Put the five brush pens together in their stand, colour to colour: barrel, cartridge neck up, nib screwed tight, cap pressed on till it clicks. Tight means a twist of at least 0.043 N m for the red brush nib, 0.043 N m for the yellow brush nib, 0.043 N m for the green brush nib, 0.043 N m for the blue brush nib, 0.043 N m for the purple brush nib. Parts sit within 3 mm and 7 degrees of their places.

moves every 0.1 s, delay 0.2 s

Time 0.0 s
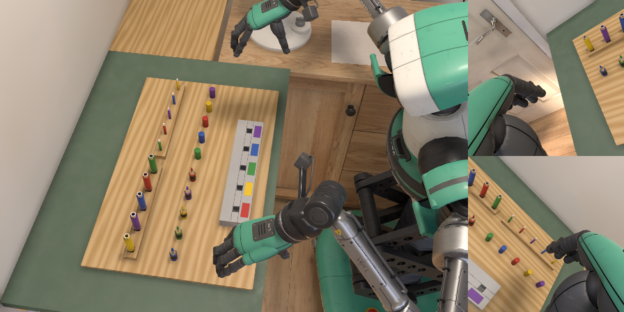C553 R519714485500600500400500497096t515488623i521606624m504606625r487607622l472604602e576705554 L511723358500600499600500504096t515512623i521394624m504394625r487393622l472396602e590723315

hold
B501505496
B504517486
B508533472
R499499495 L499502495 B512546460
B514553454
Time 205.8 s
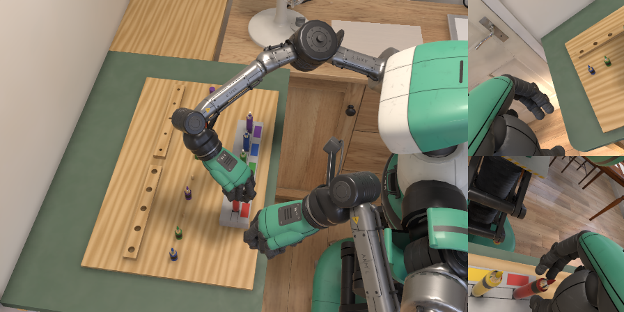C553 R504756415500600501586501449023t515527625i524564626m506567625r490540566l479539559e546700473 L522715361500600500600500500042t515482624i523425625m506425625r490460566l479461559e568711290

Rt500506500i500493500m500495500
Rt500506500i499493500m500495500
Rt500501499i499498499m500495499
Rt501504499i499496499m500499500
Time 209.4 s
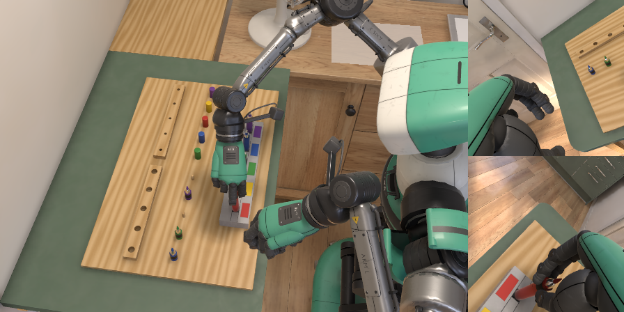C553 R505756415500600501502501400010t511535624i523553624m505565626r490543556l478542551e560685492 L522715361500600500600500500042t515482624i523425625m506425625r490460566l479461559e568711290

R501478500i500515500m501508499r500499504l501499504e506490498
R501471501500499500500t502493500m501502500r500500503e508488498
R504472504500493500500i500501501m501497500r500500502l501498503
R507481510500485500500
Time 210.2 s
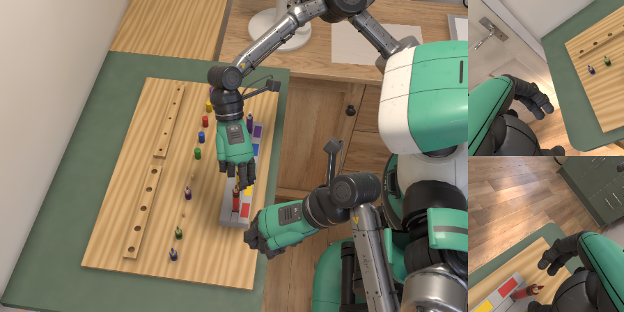C553 R508743420499600501530501405041t515519624i524574626m506575625r490540563l479538558e562683494 L522715361500600500600500500042t515482624i523425625m506425625r490460566l479461559e568711290

R520501533501453499500e492509497
R517503528501459499500e495504496
R512505520501470499500
R508505512501478499500
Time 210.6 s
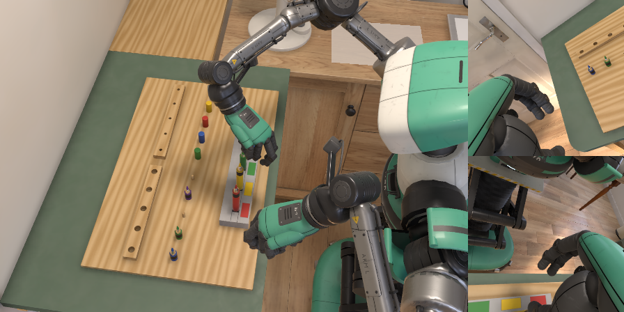C553 R516743434499600500582501443041t515519624i524574626m506575625r490540565l478539559e558689496 L522715361500600500600500500042t515482624i523425625m506425625r490460566l479461559e568711290

R504504506501469500500
R502502502501455500500
R501501499501446500500e487500469
R500500498501445500500e495490469
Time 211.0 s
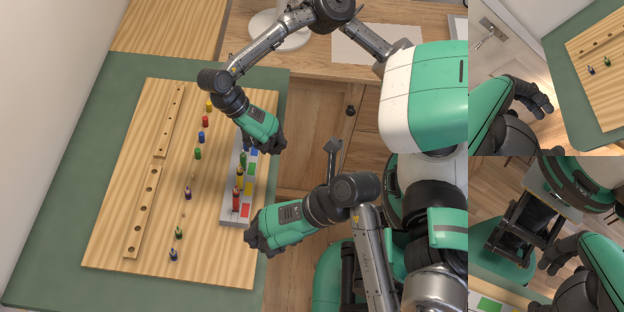C553 R519744438499600500598501483041t515519624i524574626m506575625r490540566l478539559e556690494 L522715361500600500600500500042t515482624i523425625m506425625r490460566l479461559e568711290

R500500499501444500500e504479470
R501499500501444500500e508478478
R502500500501444500500e511480487
R501499499501448500500
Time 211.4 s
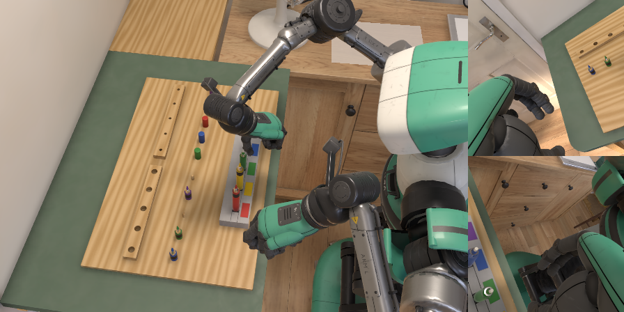C553 R519744438499600500582500557041t515519624i524574626m506575625r490540566l478539559e554687482 L522715361500600500600500500042t515482624i523425625m506425625r490460566l479461559e568711290

R497497498501463500500
R493494495500478500500e503495496
R484493487500479501500e500496489
R476493479500471502500e497499484
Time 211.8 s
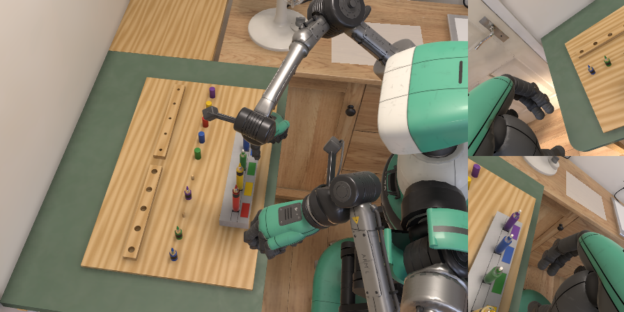C553 R518744438500600501534499594041t515519624i524574626m506575625r490540566l478539559e557681479 L522715361500600500600500500042t515482624i523425625m506425625r490460566l479461559e568711290

R468495472500462502500e495502482
R462500469501455502500e495504484
R459503467501452503500e495505489
R459506467501451503500
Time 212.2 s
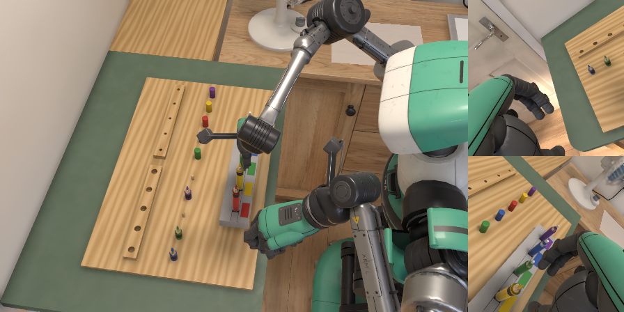C553 R507741429498600501490499599041t515519624i524574626m506575625r490540566l478539559e557681474 L522715361500600500600500500042t515482624i523425625m506425625r490460566l479461559e568711290

R459508466501452503500
R459512467502452503500
R460517468502454503500
R462522470501456503500
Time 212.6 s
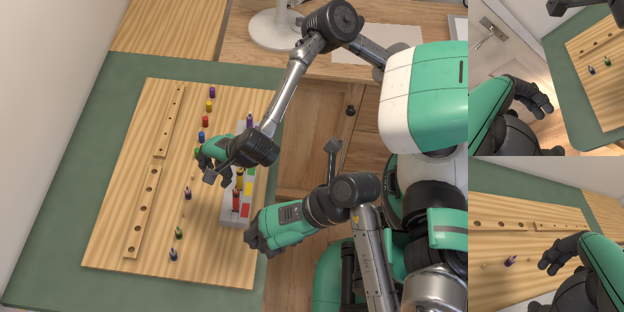C553 R490744415496600501430496571041t515519624i524574626m506575625r490540566l478539559e554684470 L522715361500600500600500500042t515482624i523425625m506425625r490460566l479461559e568711290

R466529472501459503500
R470534477501464503500
R478537483501474502500
R486535489500485501500
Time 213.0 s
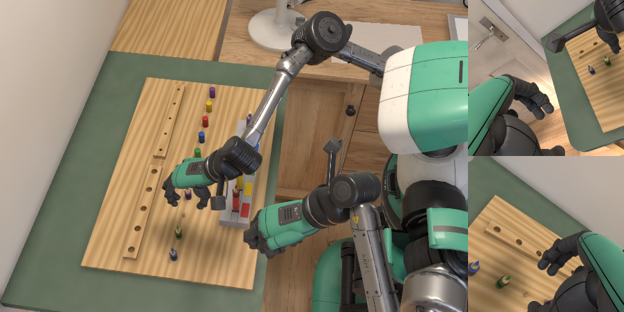C553 R476754403493600502402492518041t515519624i524574626m506575625r490540566l478539559e549692471 L522715361500600500600500500042t515482624i523425625m506425625r490460566l479461559e568711290

R494528495499493501500
R498519499
R500509500
hold
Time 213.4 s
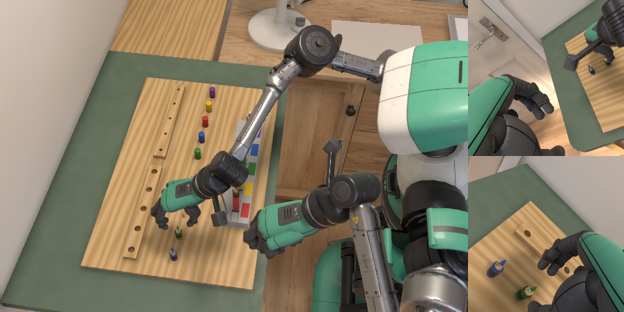C553 R470766399491600501400491498041t515519624i524574626m506575625r490540566l478539559e545701470 L522715361500600500600500500042t515482624i523425625m506425625r490460566l479461559e568711290

R500500500500500500500
hold
hold
R500506501t500503500i500496500m500497500
R500512501500499501500t500505500i500494500m500495500
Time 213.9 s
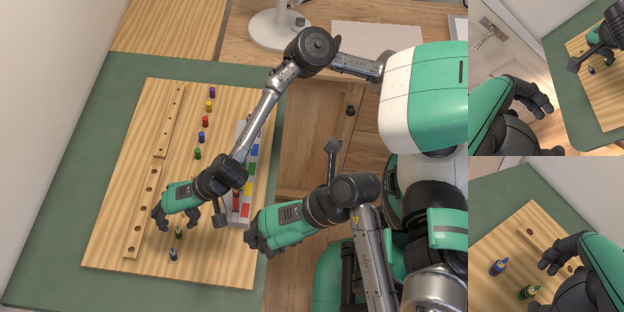C553 R470768399491600501400491498041t515519624i524574626m506575625r490540566l478539559e545702470 L522715361500600500600500500042t515482624i523425625m506425625r490460566l479461559e568711290

R500516501i500494500m500495500
R500516500t500504500i500494500m500495500
R500514500t500504500i500494500m500495500
R500509500i500494500m500495500
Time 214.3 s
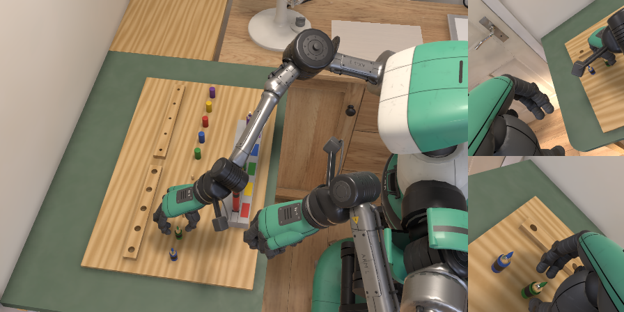C553 R470773400490600501401490497031t515523624i524568626m506570625r490540566l478539559e544704470 L522715361500600500600500500042t515482624i523425625m506425625r490460566l479461559e568711290

R500504500t500504500i500494500m500495500
Rt500504500i500494500m500495500
Rt500504500i500494500m500495500
Rt500504500i500494500m500494500
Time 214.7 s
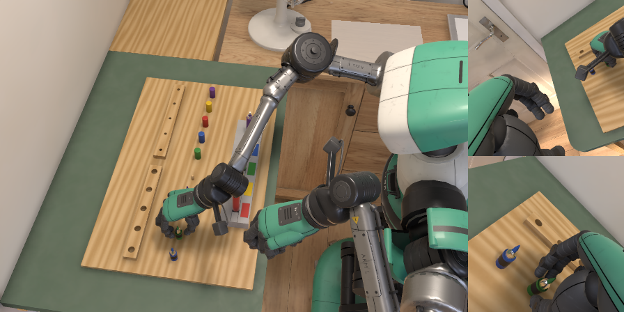C553 R470776400490600500401490497020t515527624i524561626m506564625r490540566l478539559e544706470 L522715361500600500600500500042t515482624i523425625m506425625r490460566l479461559e568711290

Rt500504500i500493500m500494500
R501499500t500505500i500499499m500494500
R501494500t500499500m500494500
R501488501t500503499i499494498m500498499
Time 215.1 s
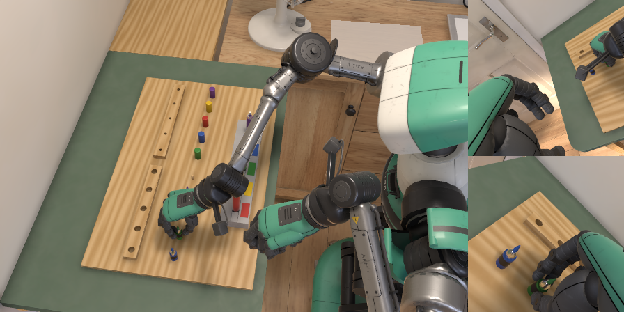C553 R470776400490600500401490497011t515531625i525556627m506557626r490540566l478539559e544706470 L522715361500600500600500500042t515482624i523425625m506425625r490460566l479461559e568711290

R503477503t501508497i498491498m500497497r500500499l500500499
R507468507i499493499m500499498r500500497l501500497
R514463517500498500500t501510498m500498499
R521463525501497500500i499494498r500500497
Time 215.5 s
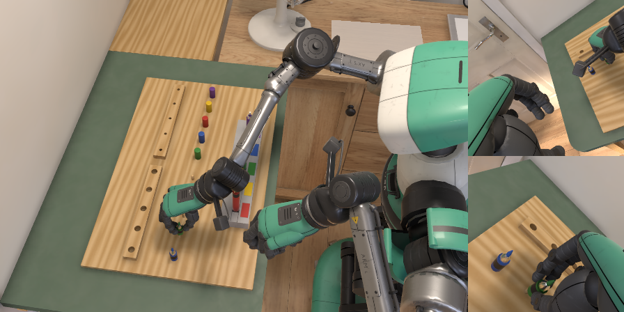C553 R471770400490600500401490497009t515531624i524554626m507555625r490540565l478539559e544704471 L522715361500600500600500500042t515482624i523425625m506425625r490460566l479461559e568711290

R527467533500497499500m499497499r500500497l501501498
R530471536500496499500t501510497i498493498m499496498l501501498
R531476538500496499500t501511496i497493497m499495497r500500497l500500498
R532480539500496500500t501512496r500500497l500500498e530487545
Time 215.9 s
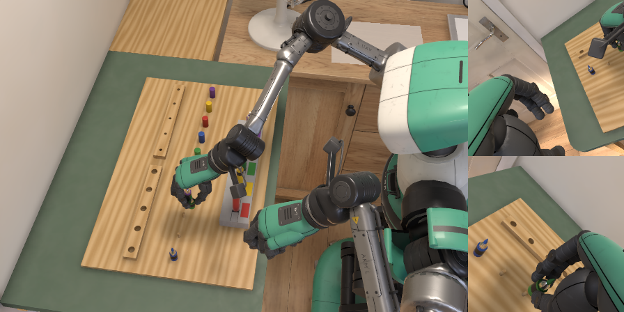C553 R480756411490600500401490493008t515532624i525554626m506556625r490540561l479540556e550695483 L522715361500600500600500500042t515482624i523425625m506425625r490460566l479461559e568711290

R533483540500496499500i498493497l500500498
R534486541501495499500r500501498l500501498
R534490541501495499500
R533494540500496499500
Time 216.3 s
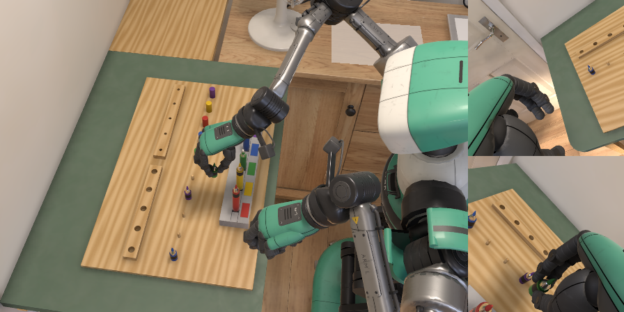C553 R493748427490600499401490487007t515532624i524554626m506555625r491540558l479540553e562690502 L522715361500600500600500500042t515482624i523425625m506425625r490460566l479461559e568711290

R530500536500497499500r499501499l500501499
R524505529500497499500
R514510518
R506511508t501510498m500497499r500501499l500501499e507504506
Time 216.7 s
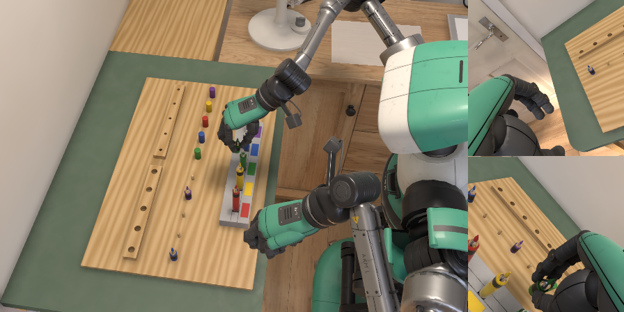C553 R506746442490600499402490482007t515532624i525554626m506555625r490541557l479541552e576693519 L522715361500600500600500500042t515482624i523425625m506425625r490460566l479461559e568711290

R502507502t501508498i498494498
Rr500501499
hold
R500500500
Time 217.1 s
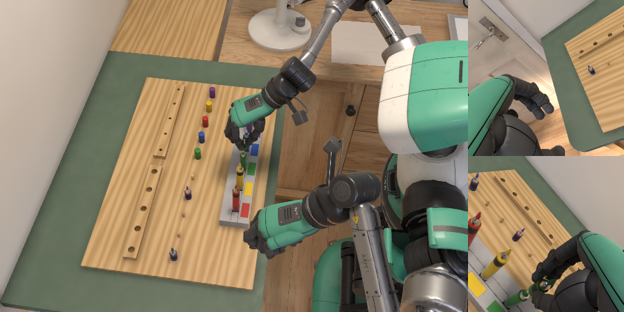C553 R508750445491600499402491481008t514532624i525554626m506555625r490542556l478542551e581696524 L522715361500600500600500500042t515482624i523425625m506425625r490460566l479461559e568711290

hold
R499501501498500498500
R499502501496500497500
R499505501
R500508500
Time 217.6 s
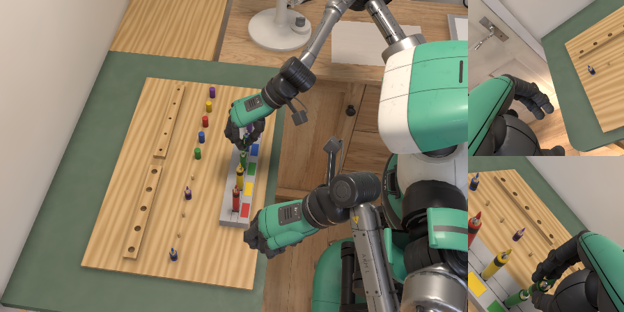C553 R508750445492600498402492481008t514532624i525554626m506555625r490542556l478542551e581696524 L522715361500600500600500500042t515482624i523425625m506425625r490460566l479461559e568711290

R501509500
R501507500
R500504500
hold
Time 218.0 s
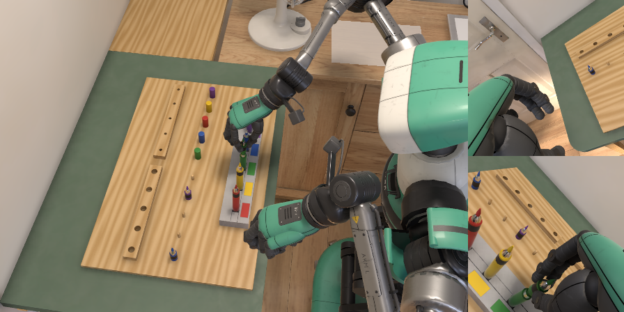C553 R508753445494600495402493481008t514532624i525554626m506555625r490542556l478542551e581698525 L522715361500600500600500500042t515482624i523425625m506425625r490460566l479461559e568711290

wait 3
R501500500
R501502500
R500503500
R500504500
